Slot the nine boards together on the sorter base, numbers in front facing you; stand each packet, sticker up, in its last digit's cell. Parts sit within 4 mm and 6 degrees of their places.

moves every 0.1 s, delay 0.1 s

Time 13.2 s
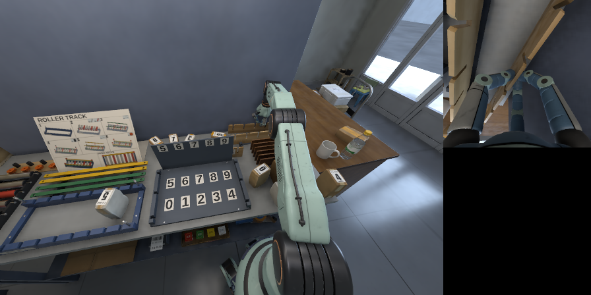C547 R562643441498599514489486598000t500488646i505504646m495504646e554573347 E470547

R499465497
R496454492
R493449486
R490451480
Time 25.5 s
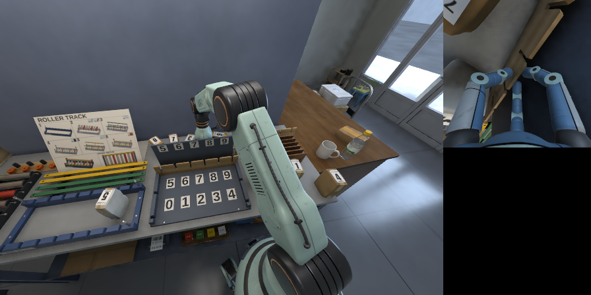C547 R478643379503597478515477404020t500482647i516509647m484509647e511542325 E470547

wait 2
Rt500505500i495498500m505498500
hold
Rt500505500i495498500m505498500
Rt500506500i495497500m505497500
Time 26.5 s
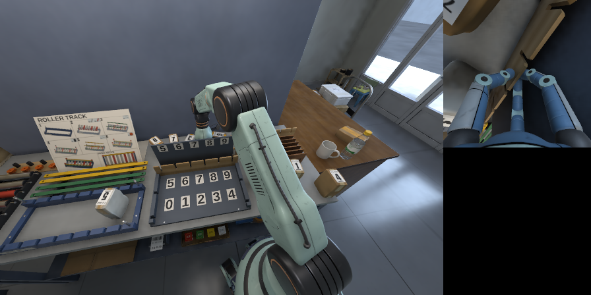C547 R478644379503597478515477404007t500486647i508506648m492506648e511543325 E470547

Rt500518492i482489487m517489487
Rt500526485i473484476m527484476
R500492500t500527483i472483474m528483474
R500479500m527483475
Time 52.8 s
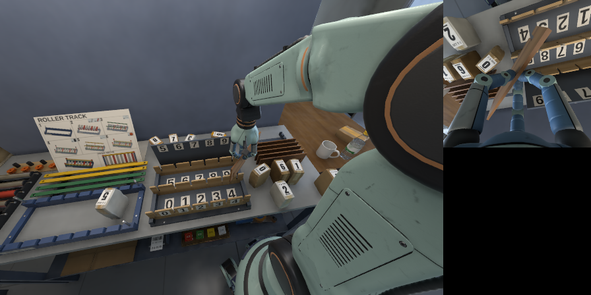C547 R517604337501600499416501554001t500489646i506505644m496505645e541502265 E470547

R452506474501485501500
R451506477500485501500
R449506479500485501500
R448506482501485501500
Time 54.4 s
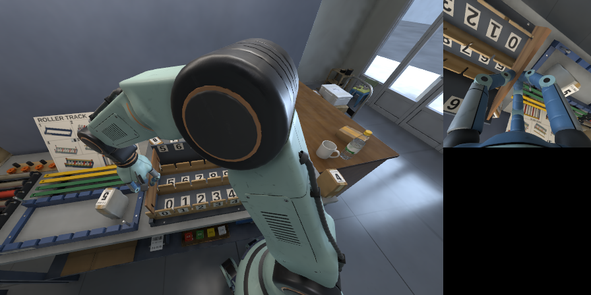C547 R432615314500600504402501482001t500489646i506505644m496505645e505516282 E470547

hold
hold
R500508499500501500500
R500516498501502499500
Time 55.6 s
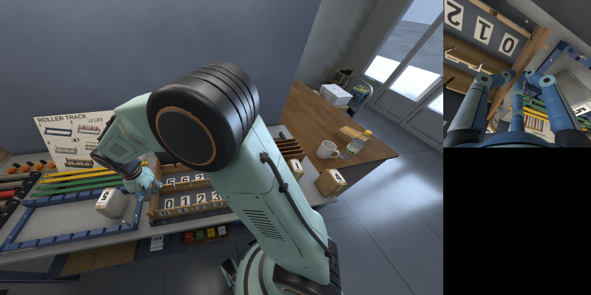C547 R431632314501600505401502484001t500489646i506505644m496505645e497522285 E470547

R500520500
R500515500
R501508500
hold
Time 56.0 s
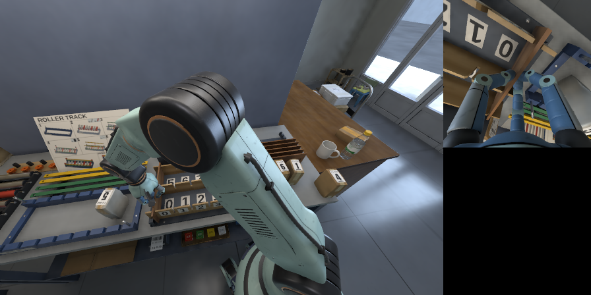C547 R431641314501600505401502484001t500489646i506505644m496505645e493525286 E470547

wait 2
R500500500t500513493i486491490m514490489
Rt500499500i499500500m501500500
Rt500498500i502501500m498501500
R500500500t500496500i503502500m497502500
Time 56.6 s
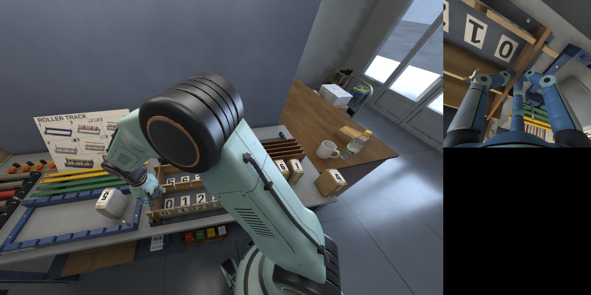C547 R431641314501600505401502484004t500487646i507505645m495505646e493525287 E470547

Rt500496499i503502499m497502499
Rt500497500i502501500
R500497500t500501500i502501500m497501500
R500486500t500500501i503501502m494502501
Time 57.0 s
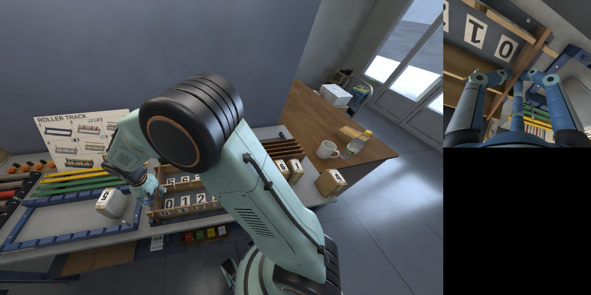C547 R431641314501600505401502484011t500483646i510507644m492507645e493525287 E470547

R501473500i504501502m494501501
R507466503500501500500m495501501
R515464508500503500500i503501501
R526468513499507500500
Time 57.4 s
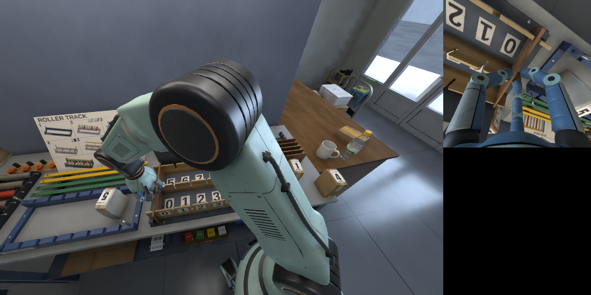C547 R433629315501600505401502485017t500483647i513508646m486509646e498521285 E470547

R536473518499511500500t500499500
R543481521499514500500
R546486523499515500500
R547491525499516500500
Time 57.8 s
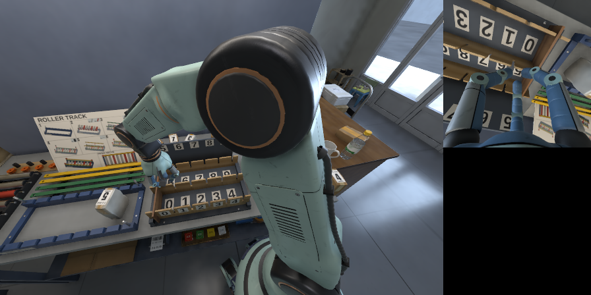C547 R449619323501600503400500503019t500482647i515509647m486509647e511513283 E470547

R548494526499516500500
R548496525499516500500
R548497526499516499500
R547497526499516499500
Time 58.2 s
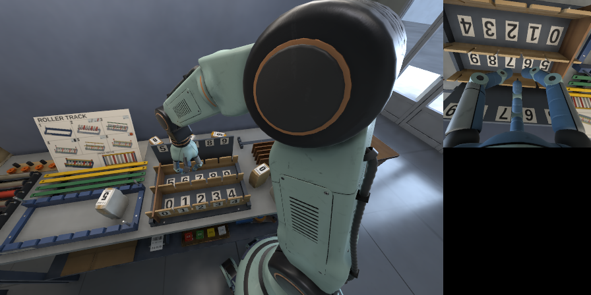C547 R470616334500600501404500527019t500482647i515509647m486509647e523509283 E470547

R547498527499516499500
R546498527500516499500
R547498528500516499500
R547499528499516499500
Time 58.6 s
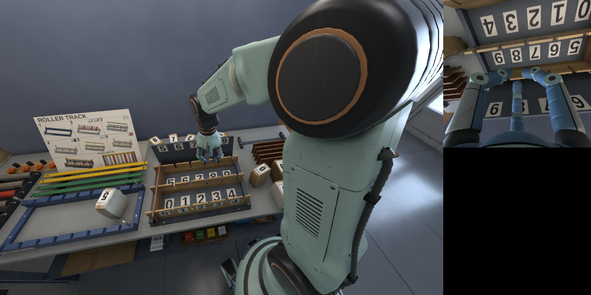C547 R491615347500600499413501550019t500482647i515509647m485509647e529508284 E470547

R546500529499516499500
R545500529500516499500
R546501529500516499500
R546501530499516499500
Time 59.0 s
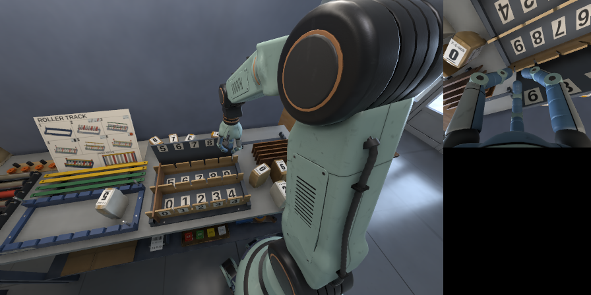C547 R511615360500600498428502569019t500482647i515509647m485509647e533509289 E470547

R545502530499516498500
R545504530499516498500
R545505531499516499500
R544506531500515499500
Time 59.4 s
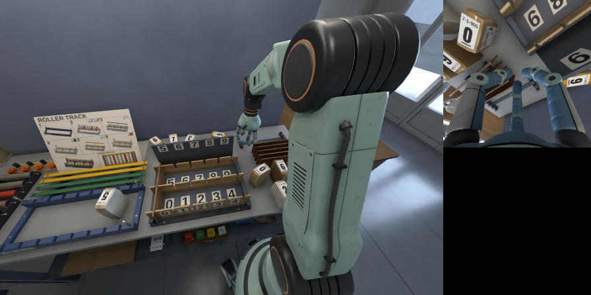C547 R531616373500600495447504585019t500482647i515509647m485509647e537513299 E470547

R544508531500516498500
R543511531500516498500
R542514531499515498500
R539519529499513498500
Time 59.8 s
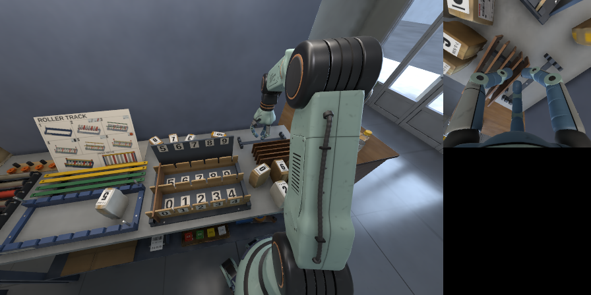C547 R550620387501600494469506595019t500482647i515509647m485509647e543520311 E470547

R534524526500510499500
R524527518501506499500
R513526510
R504515504
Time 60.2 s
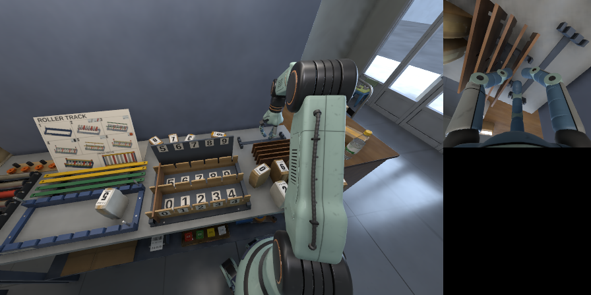C547 R563630397501600493482507598019t500482647i515509647m485509647e549531323 E470547

R501505501
hold
hold
R500507499
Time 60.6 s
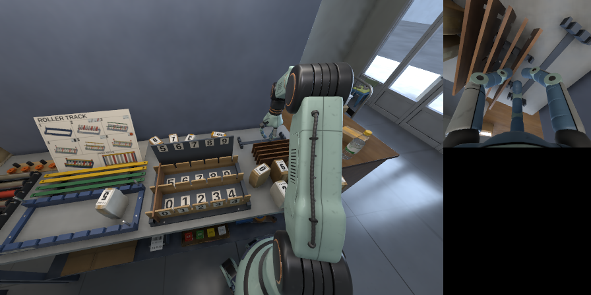C547 R564633398501600493481507598019t500482647i515509647m485509647e550533326 E470547

R500515498500501500500
R500517499
R500514500
R500513499
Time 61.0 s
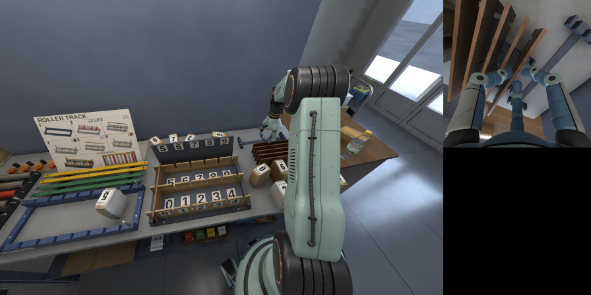C547 R564639397501600493482507598019t500482647i515509647m485509647e550534327 E470547

R500511499
hold
hold
R500500500
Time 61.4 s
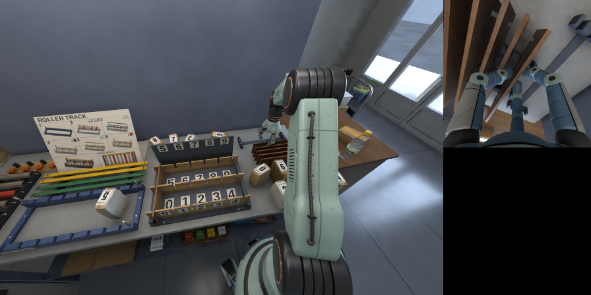C547 R564642397501600493482507598019t500482647i515509647m485509647e551536328 E470547

hold
Rt500505500i496497500m504497500
hold
Rt500505500i495497500m504497500
Rt500505500i495497500m505497500
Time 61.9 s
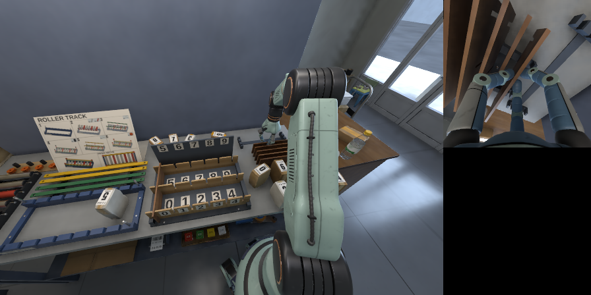C547 R564642397501600493482507598012t500486647i512507647m488507647e551536328 E470547

Rt500500499i499500500m505497500
Rt500499499m505497499
Rm506496499
Rt500512495i487492493m512492492
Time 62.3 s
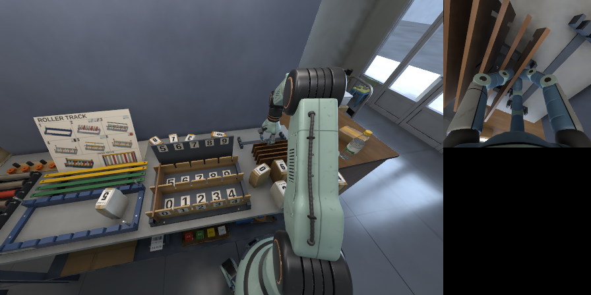C547 R564642397501600493482507598008t500485647i510507647m492505647e550536328 E470547

Rt500521490i476486484m521487483
Rt500527484i470482475m528483474
R500498500
R500489500
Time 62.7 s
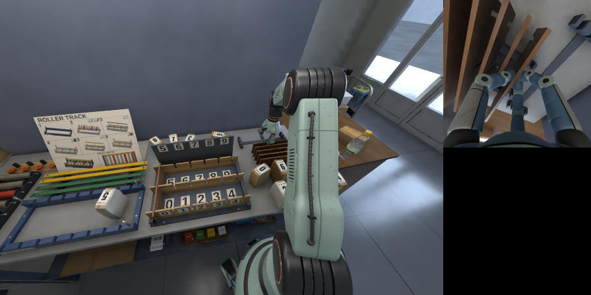C547 R564642397501600493482507598001t500489646i506505645m495505646e551536328 E470547

R500479500m527482475
R500469499
R499462497500499500500
R496458490500496501500
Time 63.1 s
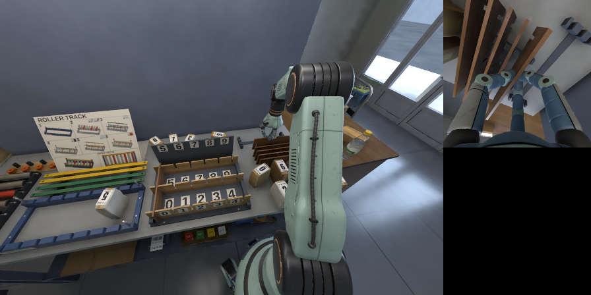C547 R564632397501600494482506598001t500489646i506505645m495505646e550532325 E470547

R492457480500493501500
R488462469500489501500
R484468461500485501500
R480476456500483501500
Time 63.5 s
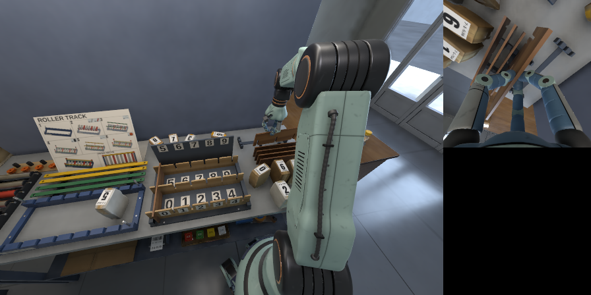C547 R560614386501600495469505595001t500489646i506505645m495505646e548521313 E470547

R477482454500483501500
R475487454501484501500
R472490454501483501500
R469494456500483501500
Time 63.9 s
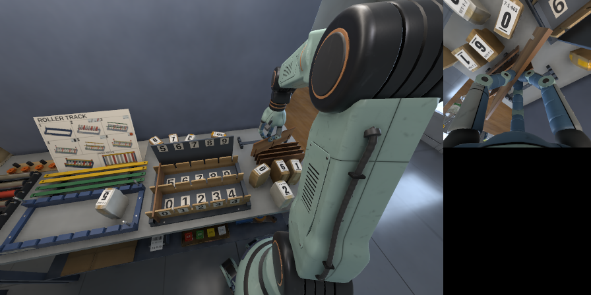C547 R550607366501600497446503584001t500489646i506505645m495505646e543509292 E470547

R468496458500483501500
R465498459500483501500
R462500460500483501500
R460502464500484501500
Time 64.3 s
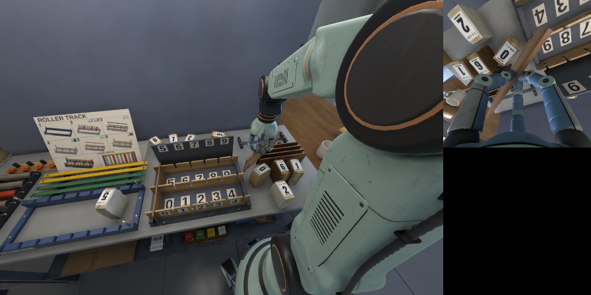C547 R533606345501600499424501565001t500489646i506505645m495505646e540503270 E470547

R458503466500483501500
R455504469501483501500
R453505472501483501500
R452505475500483501500
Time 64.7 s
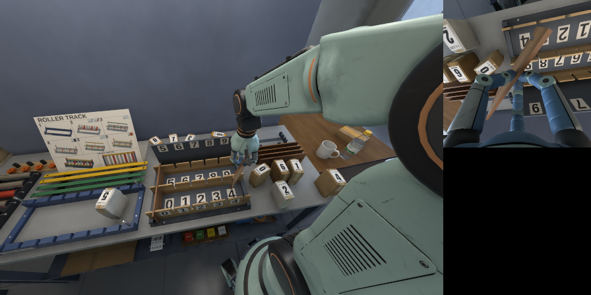C547 R517607332501600500412500547001t500489646i505505645m495505646e542502262 E470547

R450505478500483501500
R448505481501483501500
R447505484501483501500
R445506487501483501500
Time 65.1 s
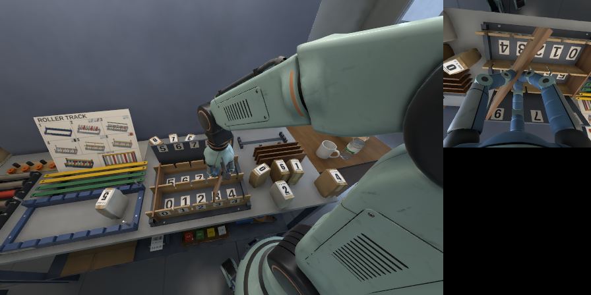C547 R496609322501600502403500522001t500489646i505505645m495505646e543502263 E470547

R445506490501483501500
R445506492501484501500
R445506494501484501500
R445507497500486501500
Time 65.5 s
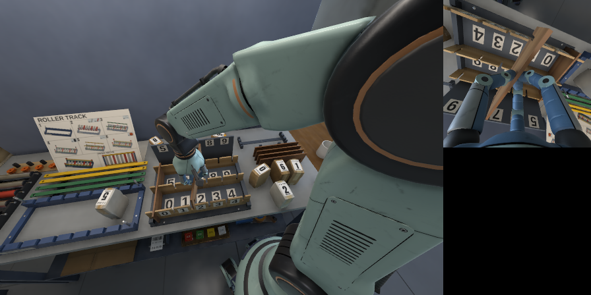C547 R472611318500600504400500497001t500489646i505505645m495505646e534504271 E470547

R446508499500488500500
R453508501501492500500
R465507501
R481505501
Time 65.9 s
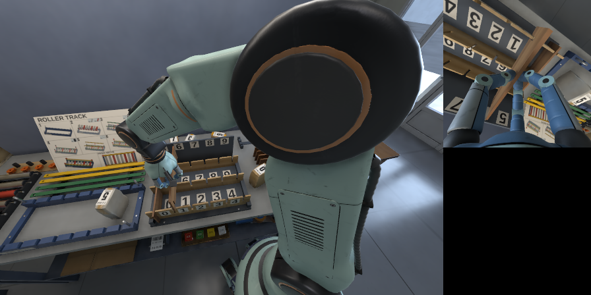C547 R451614317500600505402501482001t500489646i505505645m495505646e519509279 E470547

R495502501500500501500
hold
R500499500500500501500
R500501500
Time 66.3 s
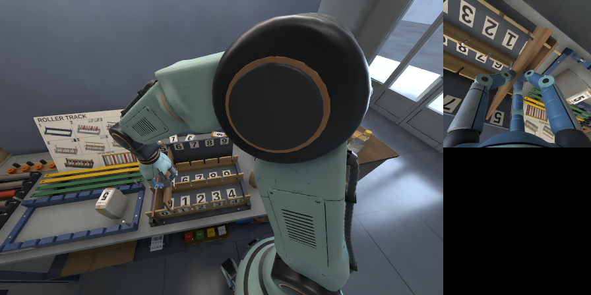C547 R448615317499600504402500482001t500489646i505505645m495505646e515511280 E470547

R501508500500500499500
R501515499500500498500
R501517499
R501515500
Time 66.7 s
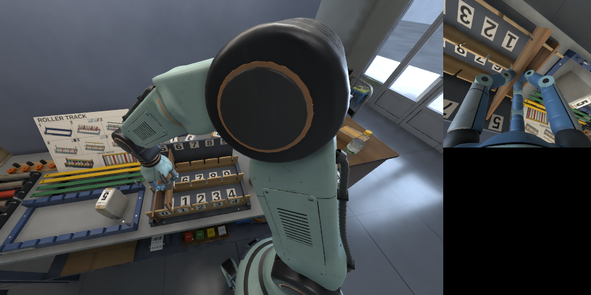C547 R448620317501600504402501482001t500489646i505505645m495505646e514511281 E470547

R500517500
R500519500
R500523500
R500525500
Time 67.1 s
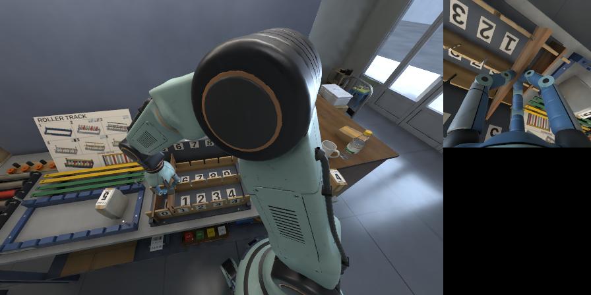C547 R448628317501600504402502482001t500489646i505505645m495505646e510513283 E470547

R500525500
R500523500
R500520499
R500515500
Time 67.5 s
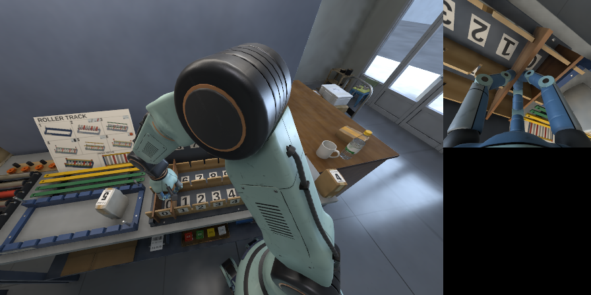C547 R448639317501600504402502482001t500489646i505505645m495505646e505517286 E470547

R500507500
R500502500
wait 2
R500500500t500513493i486491490m515490489
Rt500501500i499500500m501500500
Rt500498500i502501500m498501500
R500500500t500496500i503502500m497502500
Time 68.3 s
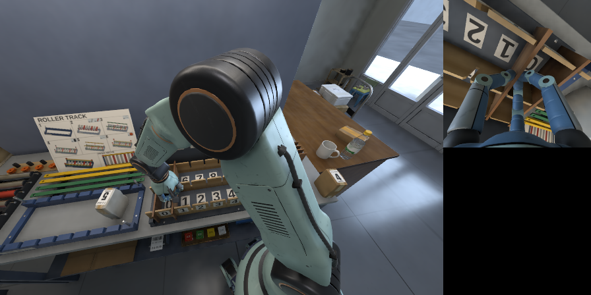C547 R448641317501600504402502482003t500488646i506506645m495506646e503518287 E470547

Rt500494500i506502500m493503500
Rt500494500i506502501m493502500
Rt500498500i505501501m494501500
R500497500i503501500m496500500
